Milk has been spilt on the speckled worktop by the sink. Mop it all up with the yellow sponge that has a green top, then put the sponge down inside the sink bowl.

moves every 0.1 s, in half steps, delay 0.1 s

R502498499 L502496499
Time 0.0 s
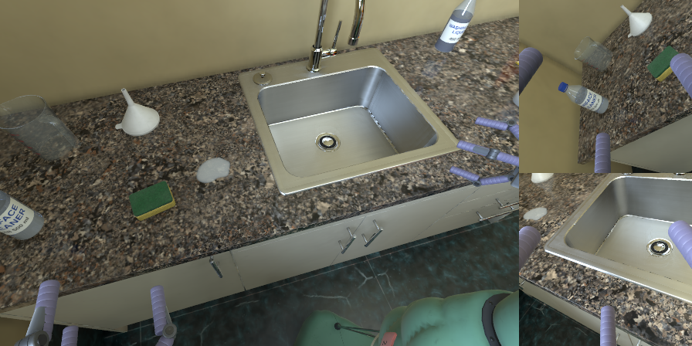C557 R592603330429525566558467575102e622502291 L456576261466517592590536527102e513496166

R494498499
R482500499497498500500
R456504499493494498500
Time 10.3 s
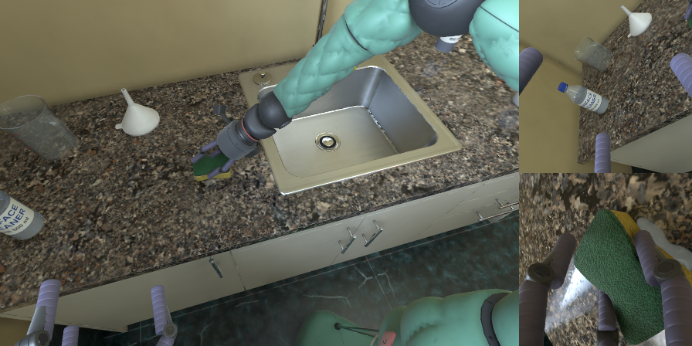C557 R460646353426567491523537590054e555538333 L456576261466517592590535527102e514496166

R489498529
R526496530
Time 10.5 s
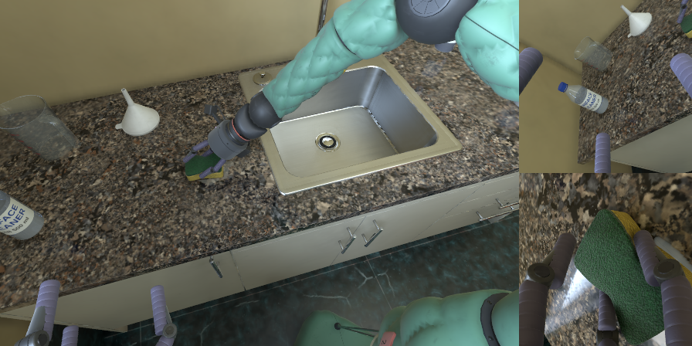C557 R456647353426567491523537590054e552539333 L456576261466517592590535527102e514496166

R554498524498502501500
R572498515
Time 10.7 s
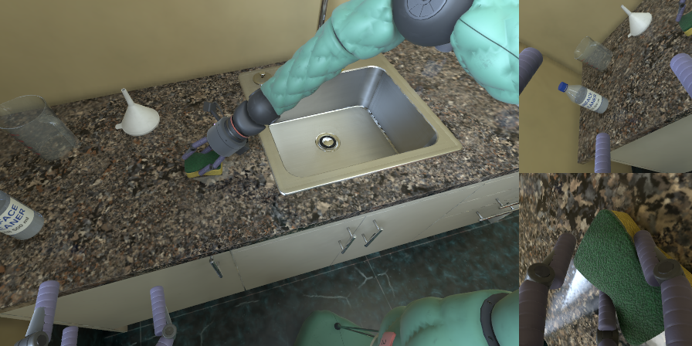C557 R456646356426567491523537590053e552540334 L456576261466517592590535527102e514496166

R579496510
R575486508
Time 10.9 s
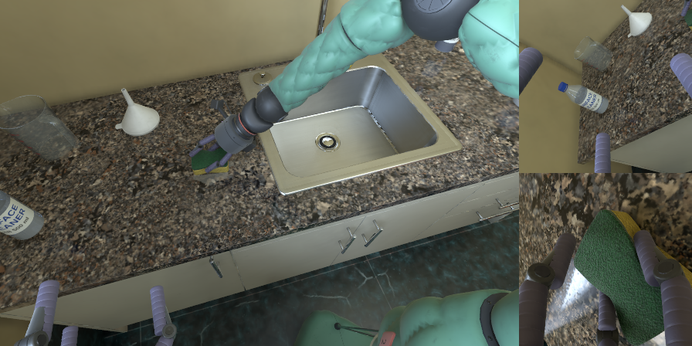C557 R461646358426566491523538590053e556539335 L456576261466517592590535527102e514496166

R571472511
R576462520
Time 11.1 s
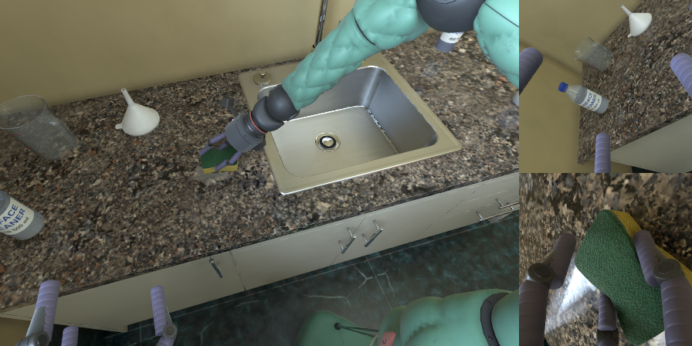C557 R467646359426566491523538590053e560537336 L456576261466517592590535527102e514496166

R587456531
R597462541
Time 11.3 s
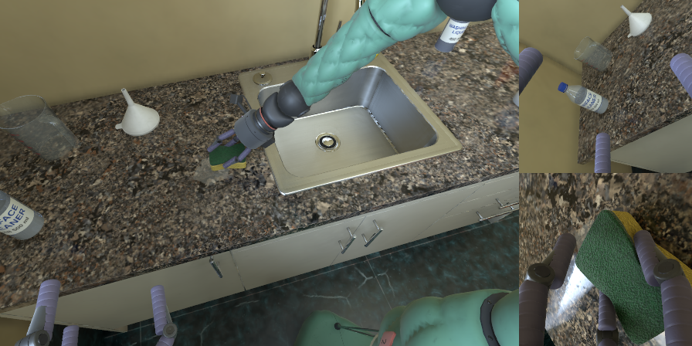C557 R473643360426566491523538589053e564533336 L456576261466517593590535527102e514496166

R600472544
R584482537
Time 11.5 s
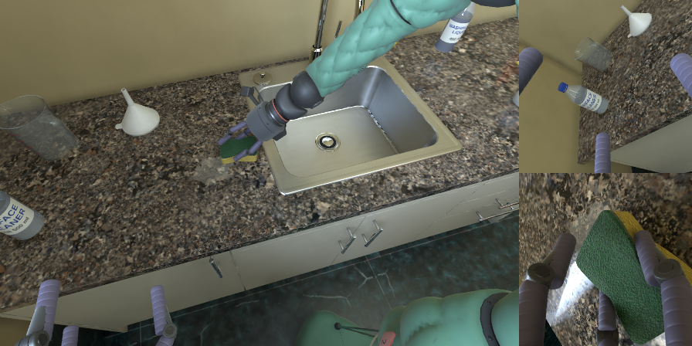C557 R481640363425566492524538589053e570530337 L456576261466517593590535527102e514496166

R561488526
R533492513
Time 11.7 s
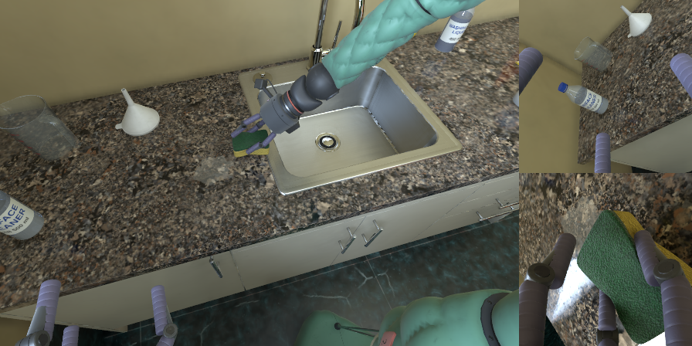C557 R489639367425566492524538589053e575528338 L456576261466517593590536527102e514496166

R515494506
hold
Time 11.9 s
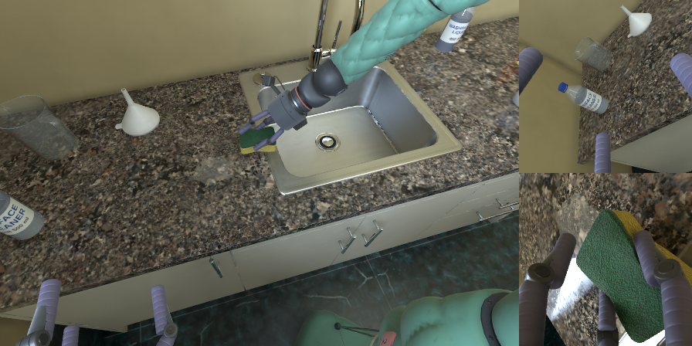C557 R493638369426566491523538589053e577528339 L456576261466517592590536527102e514496166

hold
hold
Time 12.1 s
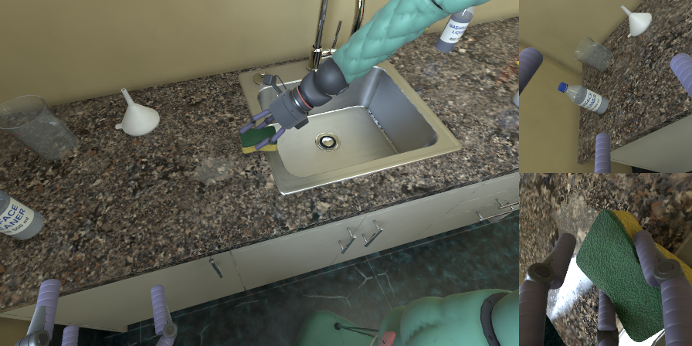C557 R493638369426566491523538589053e577528339 L456576261466517592590535527102e514496166

R512496499500502500500
R528496501502506499500
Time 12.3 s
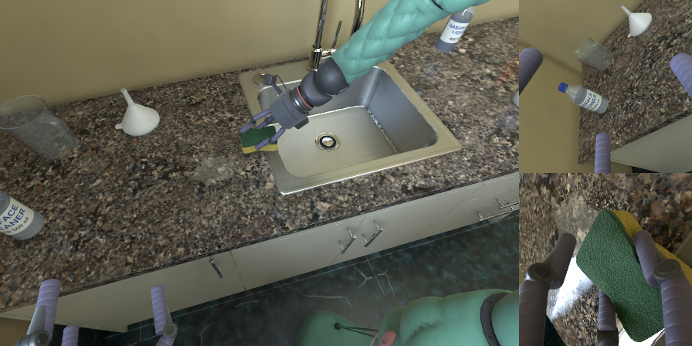C557 R493638369426566491523538589053e577528339 L456576261466517592590535527102e514496166

R558494503502514499500
R586494507502520499500
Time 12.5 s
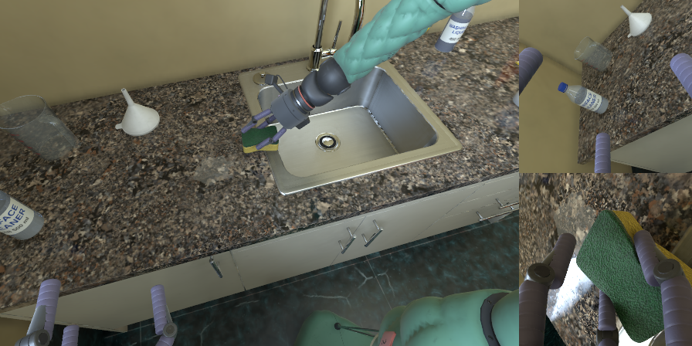C557 R494638369426566492524538589053e578527339 L456576261466517592590535527102e514496166

R611494510502526499500
R627494514502530499500e570468489
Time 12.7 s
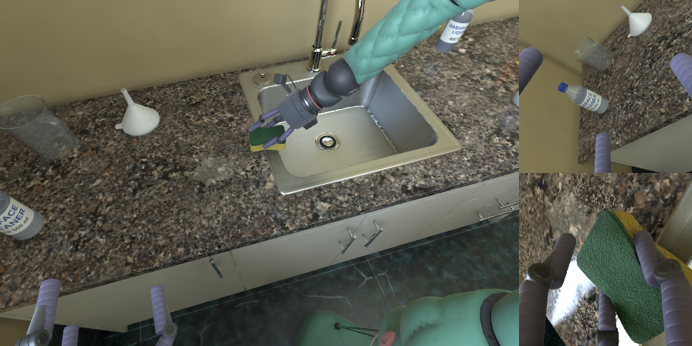C557 R500638370426567496529538588053e582525338 L456576261466517592590535527102e514496166

R635498515502532499500e572468492
R633506519499532498500e568482493
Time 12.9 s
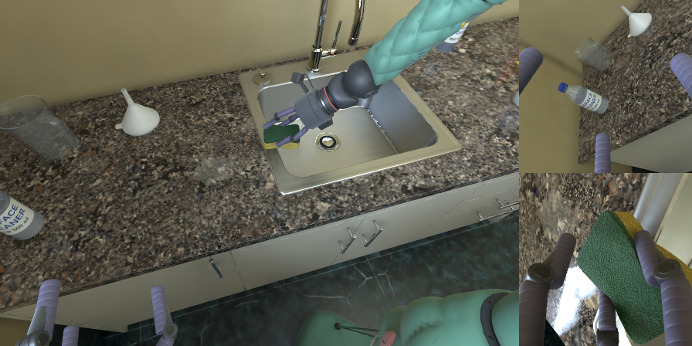C557 R511637371426567503536537585053e588522337 L456576261466517593590536527102e514496166

R618528525499530498500e555506503
R597552534499526498500e540532519
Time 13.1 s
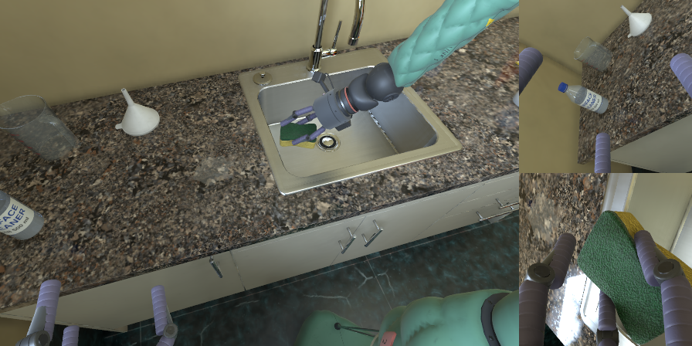C557 R522638373426567510544537582053e594520336 L456576261466517592590536527102e514496166

R563582542502518499500e518570537
R533602550502510499500e502594549
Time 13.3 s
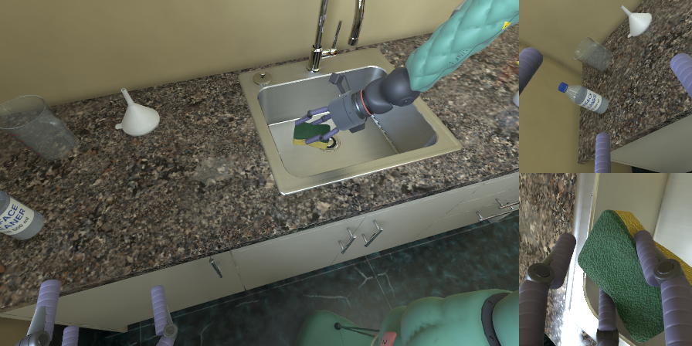C557 R531641375427567515551537578053e598521337 L456576261466517593590536527102e513496166

R509614554
R496620554
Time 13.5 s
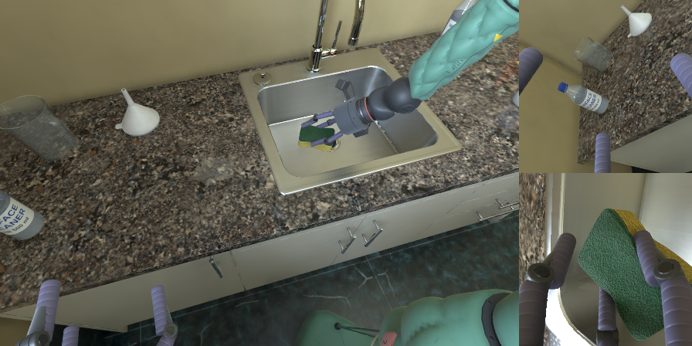C557 R534649380428567518554537576053e599528340 L456576261466517592590536527102e513496166

R489620554
R486618551
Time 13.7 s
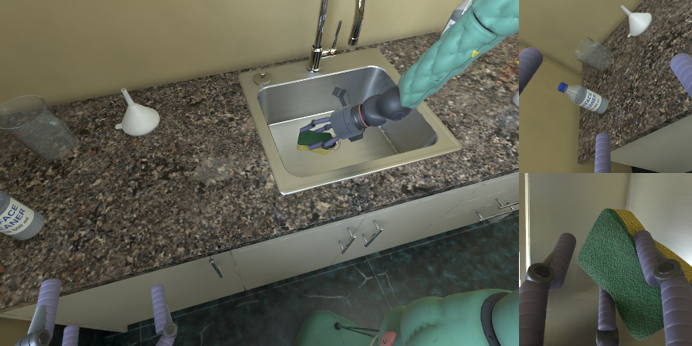C557 R534660384428567518554537576053e598538345 L456576261466517592590535527102e513496166

R486604544
R490588536502502499500
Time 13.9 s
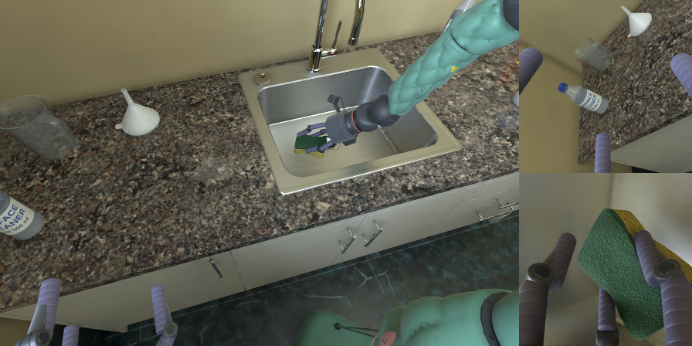C557 R533670389428567518554537576053e596548348 L456576261466517592590536527102e514496166

R492568526
R495556519
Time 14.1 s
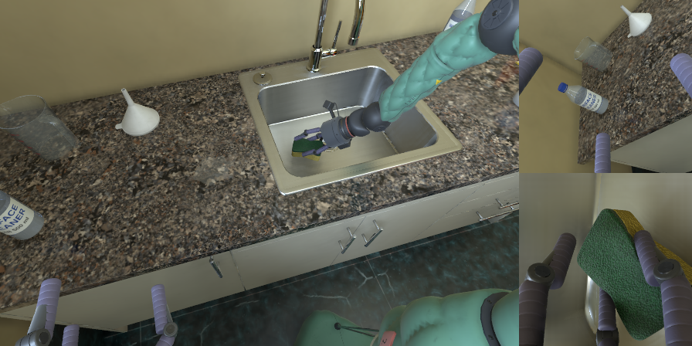C557 R532678392428567518554537576053e595557350 L456576261466517592590536527102e514496166

R495544514
R497534510
